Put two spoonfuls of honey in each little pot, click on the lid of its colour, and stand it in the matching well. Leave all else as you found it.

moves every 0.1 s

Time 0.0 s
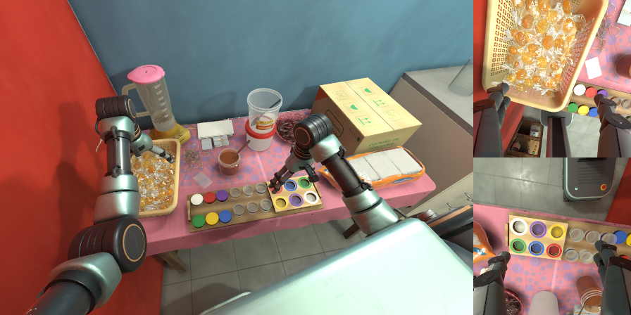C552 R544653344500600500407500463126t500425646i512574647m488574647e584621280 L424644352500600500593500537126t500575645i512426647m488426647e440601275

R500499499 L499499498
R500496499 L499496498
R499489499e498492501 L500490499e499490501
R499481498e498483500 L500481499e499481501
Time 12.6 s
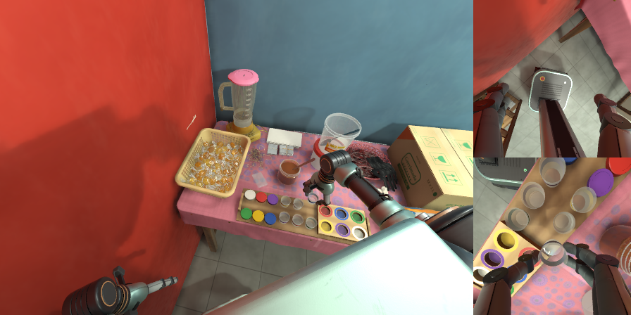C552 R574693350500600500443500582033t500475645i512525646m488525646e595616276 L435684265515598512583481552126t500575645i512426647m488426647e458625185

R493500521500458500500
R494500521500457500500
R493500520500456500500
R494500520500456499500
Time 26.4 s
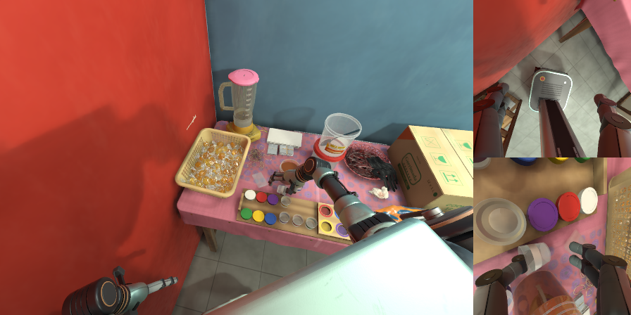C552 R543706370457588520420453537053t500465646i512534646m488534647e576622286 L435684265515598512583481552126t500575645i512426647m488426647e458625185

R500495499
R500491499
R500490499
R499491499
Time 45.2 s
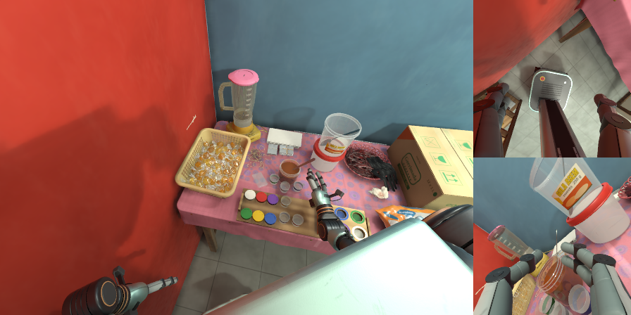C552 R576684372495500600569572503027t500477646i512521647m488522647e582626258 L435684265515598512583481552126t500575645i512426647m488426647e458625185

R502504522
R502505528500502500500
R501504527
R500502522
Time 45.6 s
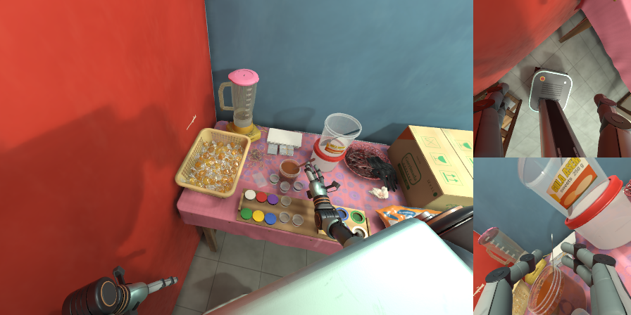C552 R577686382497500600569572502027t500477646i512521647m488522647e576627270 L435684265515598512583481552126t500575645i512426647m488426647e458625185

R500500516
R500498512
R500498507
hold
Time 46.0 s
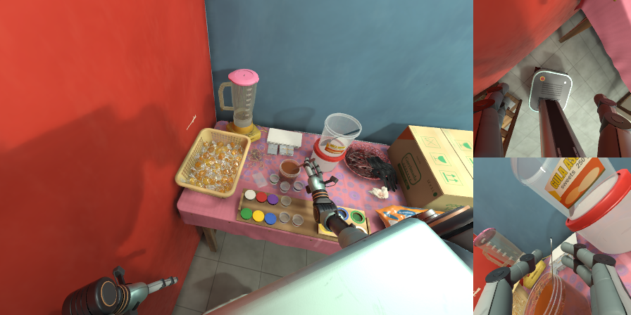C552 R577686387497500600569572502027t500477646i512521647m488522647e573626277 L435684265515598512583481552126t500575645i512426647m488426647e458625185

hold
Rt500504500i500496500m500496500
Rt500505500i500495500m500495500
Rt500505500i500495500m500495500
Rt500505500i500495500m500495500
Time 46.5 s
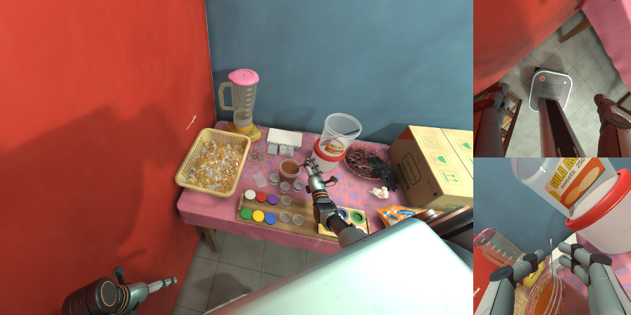C552 R577686387497500600569572502018t500482646i512517647m488517647e573626277 L435684265515598512583481552126t500575645i512426647m488426647e458625185

Rt500505500i500495500m500495500
Rt500505500i500495500m500495500
Rt500505500i500495500m500495500
Rt500505500i500495500m500495500
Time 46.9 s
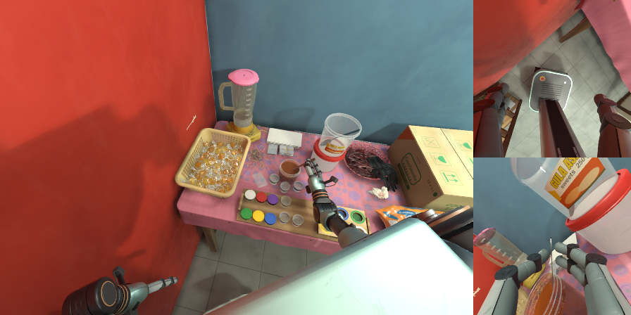C552 R577686387497500600569572502006t500488646i512511647m488511647e573626277 L435684265515598512583481552126t500575645i512426647m488426647e458625185

Rt500505500i500495500m500495500
Rt500505500i500494500m500495500
Rt500505500i500495500m500495500
Rt500509495i500492496m500493497
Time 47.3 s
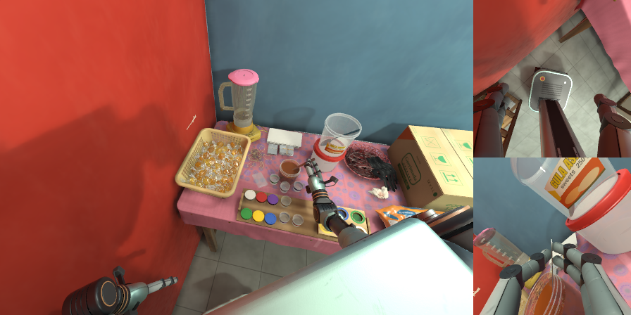C552 R577686387497500600569572502000t500491646i512508648m488507647e573626277 L435684265515598512583481552126t500575645i512426647m488426647e458625185

Rt500519488i500485491m500486492
Rt500526482i500479487m500480488
Rt500525484i500480489
Rt500525485i500479489m500481490
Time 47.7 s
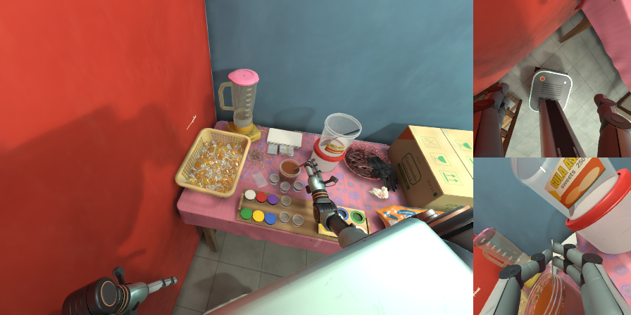C552 R577686387497500600569572502000t500493644i512507646m488506646e574626277 L435684265515598512583481552126t500575645i512426647m488426647e458625185

hold
R500499498500501500500
R501498496499505501500
R503496492499511503500
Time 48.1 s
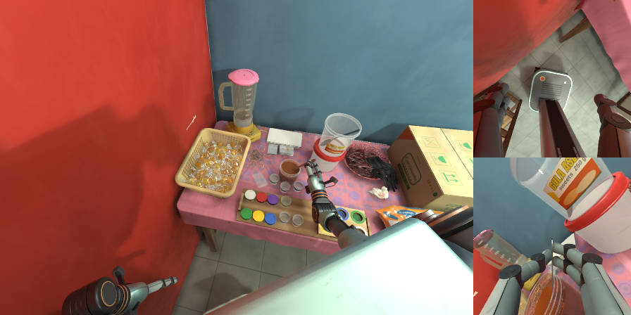C552 R577686386502501600568573498000t500493644i512507646m488506646e574627275 L435684265515598512583481552126t500575645i512426647m488426647e458625185

R504494489498515505500
R505493487497518506500
R504493487497519506500
R504494488498517506500
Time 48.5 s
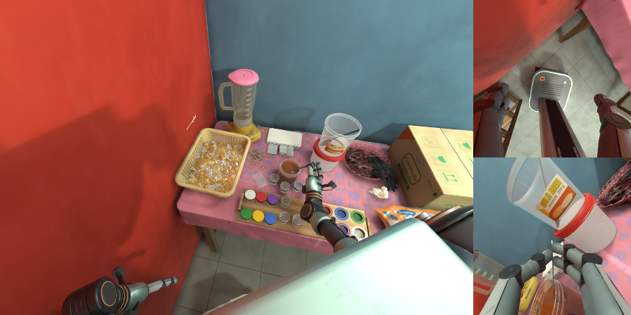C552 R579684382524506597560577481000t500493644i512506646m488506646e573628266 L435684265515598512583481552126t500575645i512426647m488426647e458625185

R503499492499511507500
R504503496501504511500
R511503496506501520500
R519503494509500530500
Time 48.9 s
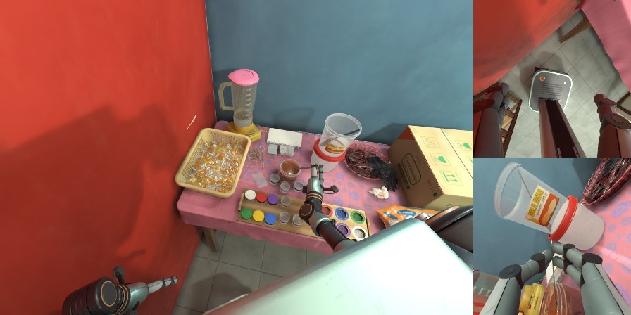C552 R582685380532509594543587477000t500493644i512506646m488506646e573629264 L435684265515598512583481552126t500575645i512426647m488426647e458625185

R518506494509500532500
R513509494509500531500
R504508493507500523500
R499506492505500516500
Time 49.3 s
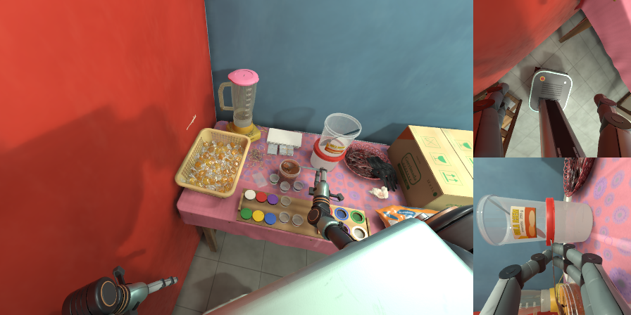C552 R587689377527510596501599489000t500493644i512506646m488506646e576628264 L435684265515598512583481552126t500575645i512426647m488426647e458625185

R497500493502500508500
R497494494
R498491496
R500491497
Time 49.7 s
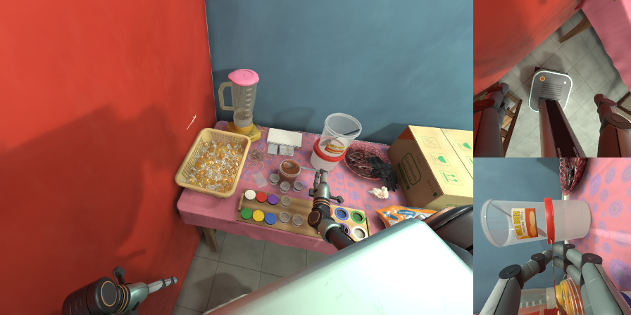C552 R587687375527510596497599490000t500493644i512506646m488506646e577627261 L435684265515598512583481552126t500575645i512426647m488426647e458625185

R500491498
R500491497t500524485m500480488
R499491498
R500491499
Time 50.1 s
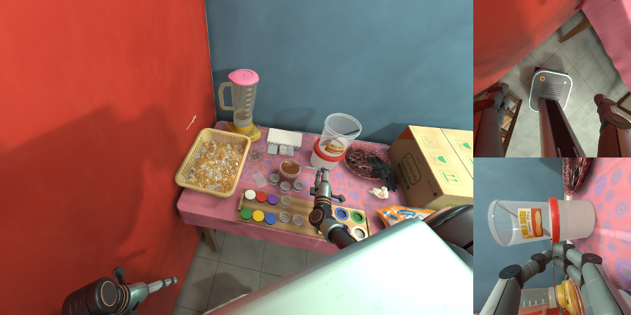C552 R587684375527510596497599490000t500493644i512506646m488506646e580627258 L435684265515598512583481552126t500575645i512426647m488426647e458625185

R500491499
R501491499
R501491499
R501491499
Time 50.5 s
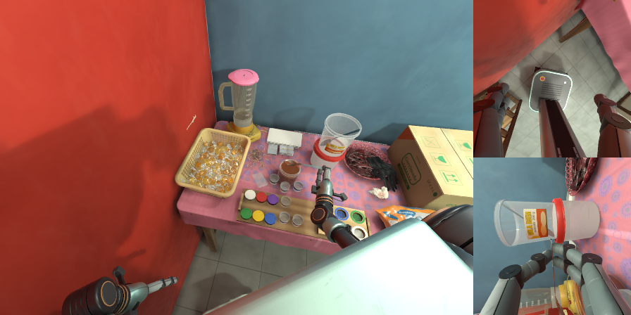C552 R587680375527510596497599490000t500493644i512506646m488506646e582626257 L435684265515598512583481552126t500575645i512426647m488426647e458625185

R501491500
R501491501
R501491501
R502491501
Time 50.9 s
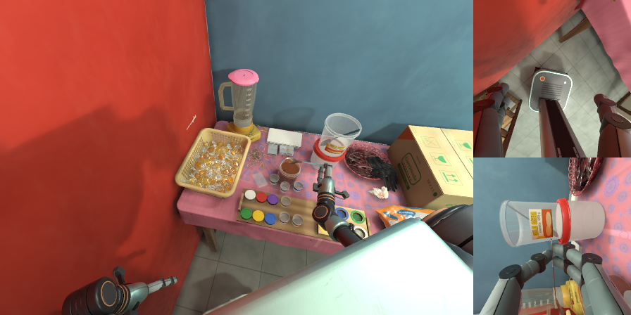C552 R588677375527510596497599490000t500493644i512506646m488506646e584625256 L435684265515598512583481552126t500575645i512426647m488426647e458625185

R502492501
R502492502
R503492503
R503493503
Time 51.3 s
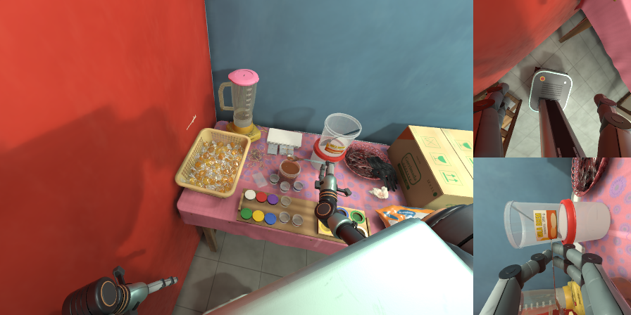C552 R589674377527510596497599490000t500493644i512506646m488506646e587624256 L435684265515598512583481552126t500575645i512426647m488426647e458625185

R503495504
R504498505
R504500505
R503502504
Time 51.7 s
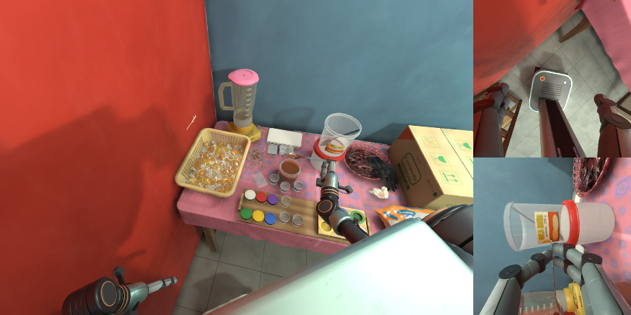C552 R591674379527510596497599490000t500493644i512506646m488506646e587623258 L435684265515598512583481552126t500575645i512426647m488426647e458625185

R502504503
R502505503
R501506502
R501507502
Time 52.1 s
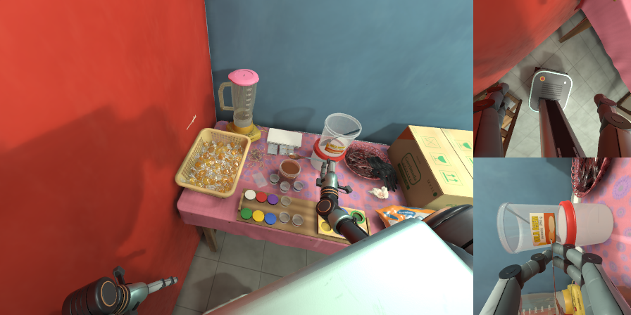C552 R592677380527510596497599490000t500493644i512506646m488506646e586624260 L435684265515598512583481552126t500575645i512426647m488426647e458625185

R501507501
R501506501
R500506500
R500506500
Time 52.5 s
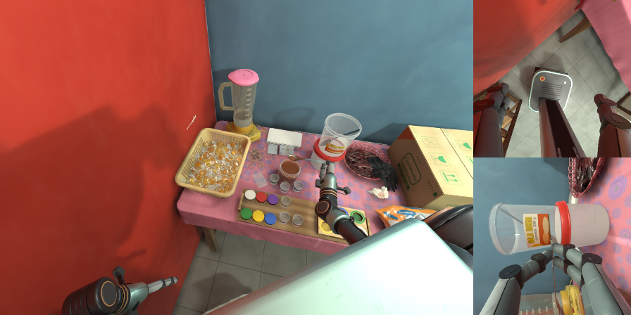C552 R592680381527510596497599490000t500493644i512506646m488506646e583625262 L435684265515598512583481552126t500575645i512426647m488426647e458625185

R500506499
R500506499
R500507499
R499507499
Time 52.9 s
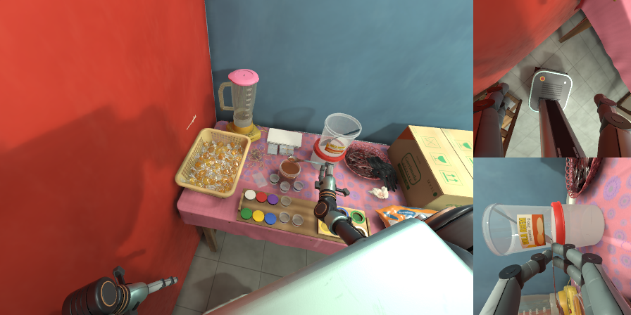C552 R592683381527510596497599490000t500493644i512506646m488506646e581626264 L435684265515598512583481552126t500575645i512426647m488426647e458625185

R499507499
R499507498
R499506498
R497505497
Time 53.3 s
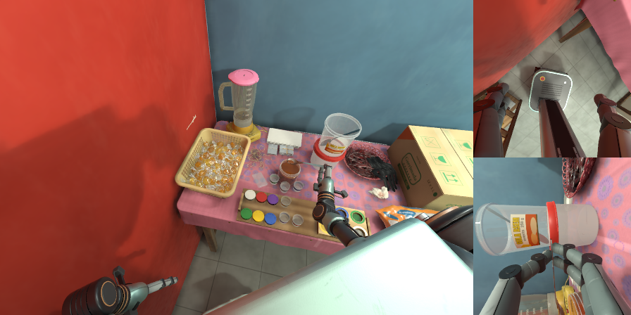C552 R592686380527510596497599490000t500493644i512506646m488506646e579626266 L435684265515598512583481552126t500575645i512426647m488426647e458625185

R489504492
R478504486
R465504479
R458504476
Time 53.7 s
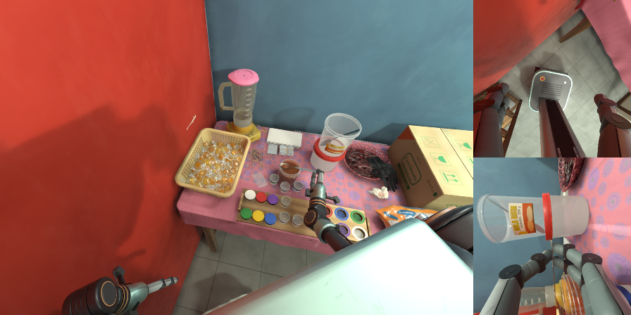C552 R581689374527510596497599490000t500493644i512506646m488506646e575628262 L435684265515598512583481552126t500575645i512426647m488426647e458625185

R467503480
R483500489500500498500
R493491497498500491500
R497483500495500482500
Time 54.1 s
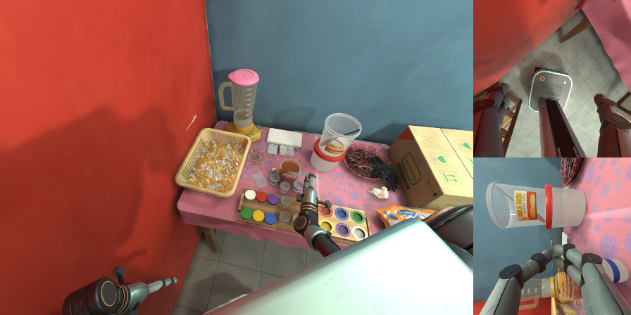C552 R574687371528510595506599488000t500493644i512506646m488506646e571630256 L435684265515598512583481552126t500575645i512426647m488426647e458625185

R494476501493500474500
R489472502491500468500
R482471504490500465500
R475471506490499463500
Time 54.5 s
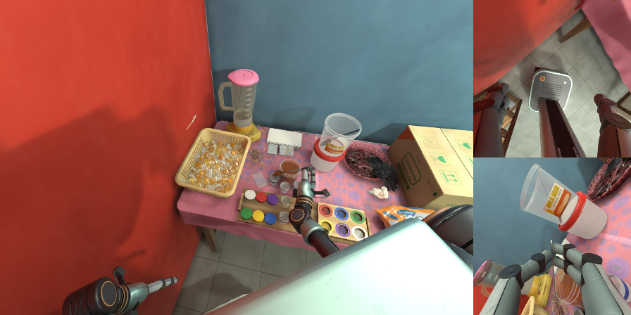C552 R569676372533509594549584475000t500493644i512506646m488506646e570630253 L435684265515598512583481552126t500575645i512426647m488426647e458625185

R470474508490499463500
R466477510490500462500
R465481510491500465500
R469486508492500472500
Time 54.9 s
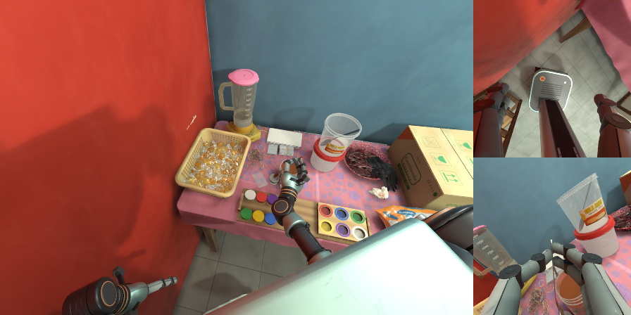C552 R555668376536505593582546466000t500493644i512506646m488506646e560632253 L435684265515598512583481552126t500575645i512426647m488426647e458625185

R478489505495500481500
R485490503497500487500
R491491501498500492500
R493490502498500494500
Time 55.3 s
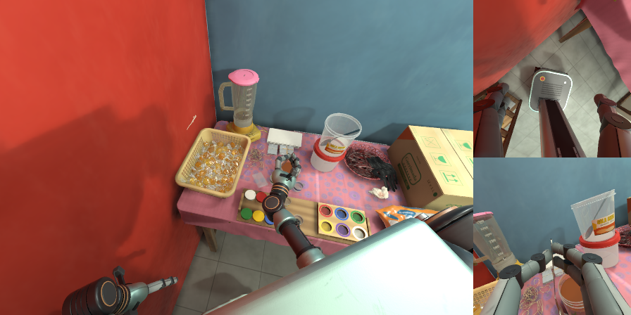C552 R549664378537503593589529464000t500493644i512506646m488506646e554632255 L435684265515598512583481552126t500575645i512426647m488426647e458625185

R492490502498499494500
R491490502498499494500
R491490501499500493500
R492491501499500493500
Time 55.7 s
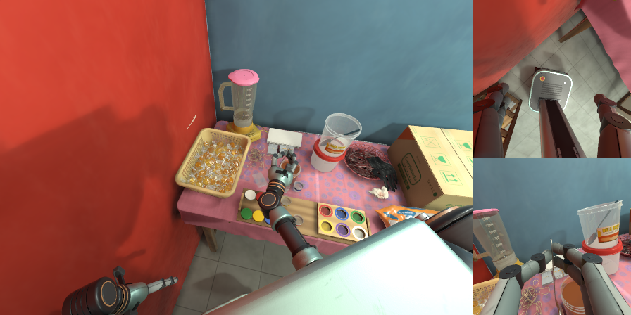C552 R545660379537502593591519464000t500493644i512506646m488506646e552632255 L435684265515598512583481552126t500575645i512426647m488426647e458625185

R492492501498500494500
R492491502498500494500
R494493501499500495500
R497496500
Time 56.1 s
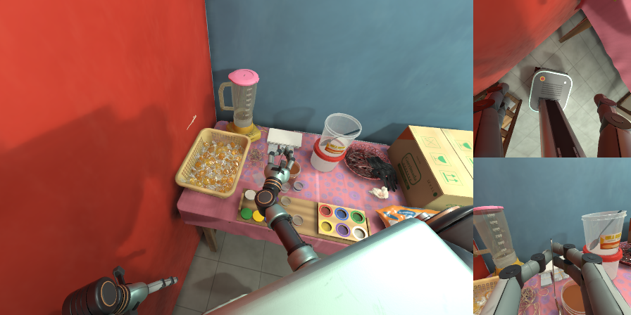C552 R542657380537501593592511464000t500493644i512506646m488506645e549632255 L435684265515598512583481552126t500575645i512426647m488426647e458625185

hold
hold
hold
hold
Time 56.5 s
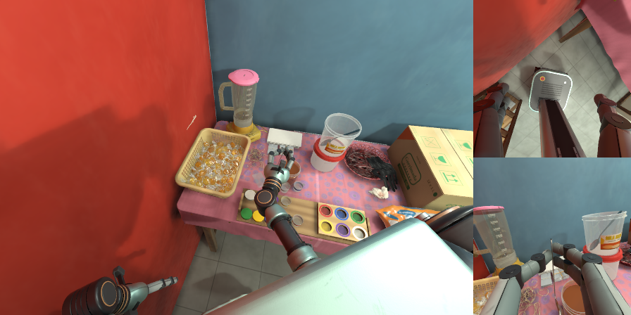C552 R542657380537501593592511464000t500493644i512506646m488506645e549632255 L435684265515598512583481552126t500575645i512426647m488426647e458625185

hold
hold
hold
hold
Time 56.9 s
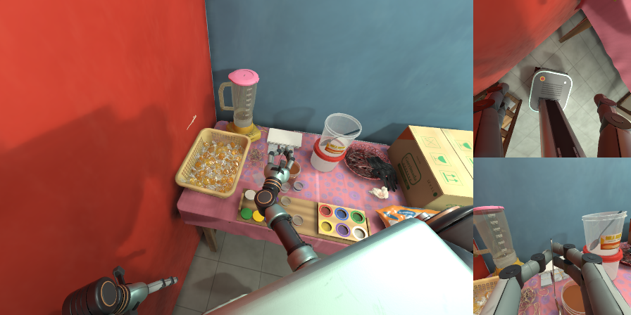C552 R542657380537501593592511464000t500493644i512506646m488506645e549632255 L435684265515598512583481552126t500575645i512426647m488426647e458625185

hold
hold
hold
hold
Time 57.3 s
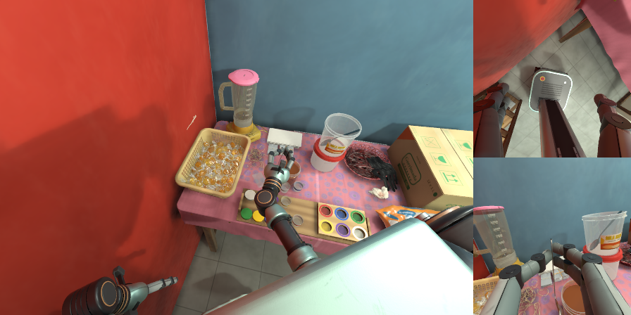C552 R542657380537501593592511464000t500493644i512506646m488506645e549632255 L435684265515598512583481552126t500575645i512426647m488426647e458625185

hold
hold
hold
hold
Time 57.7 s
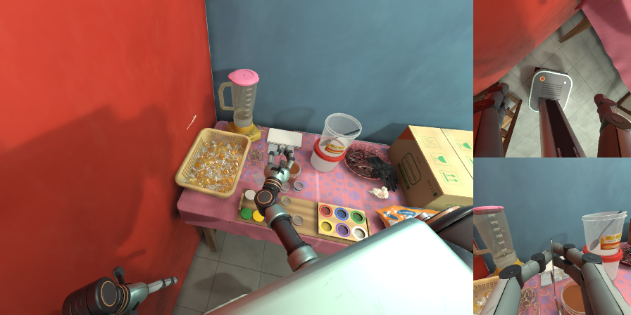C552 R542657380537501593592511464000t500493644i512506646m488506645e549632255 L435684265515598512583481552126t500575645i512426647m488426647e458625185

hold
hold
hold
hold
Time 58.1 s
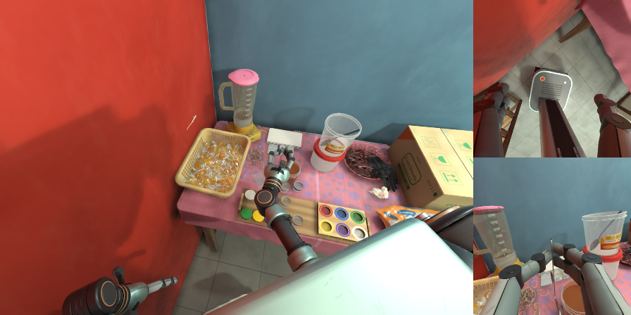C552 R542657380537501593592511464000t500493644i512506646m488506645e549632255 L435684265515598512583481552126t500575645i512426647m488426647e458625185

hold
hold
hold
hold
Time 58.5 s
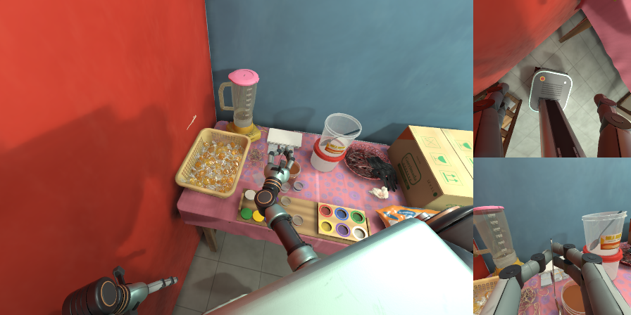C552 R542657380537501593592511464000t500493644i512506646m488506645e549632255 L435684265515598512583481552126t500575645i512426647m488426647e458625185

hold
hold
hold
hold
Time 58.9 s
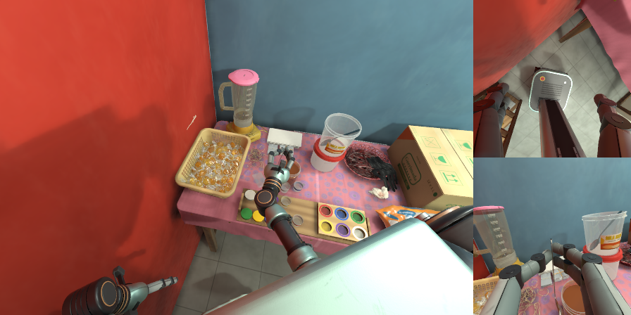C552 R542657380537501593592511464000t500493644i512506646m488506645e549632255 L435684265515598512583481552126t500575645i512426647m488426647e458625185

hold
hold
hold
hold
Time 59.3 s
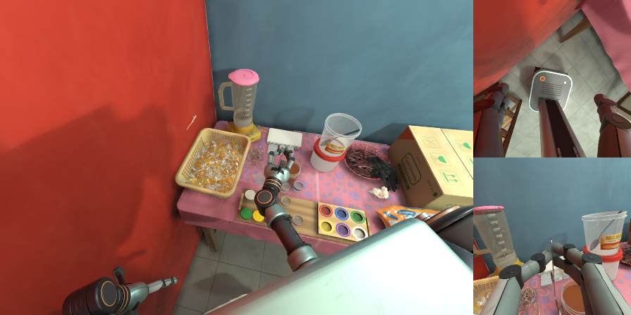C552 R542657380537501593592511464000t500493644i512506646m488506645e549632255 L435684265515598512583481552126t500575645i512426647m488426647e458625185

Rt500523486i500479488m500480489
hold
hold
hold
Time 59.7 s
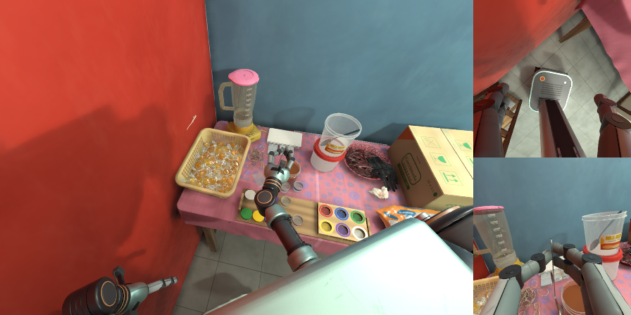C552 R542657380537501593592511464000t500493644i512506646m488506646e549632255 L435684265515598512583481552126t500575645i512426647m488426647e458625185

R508497497502500506500
R518496494504500514500
R533502490507500526500
R544511486510500535500
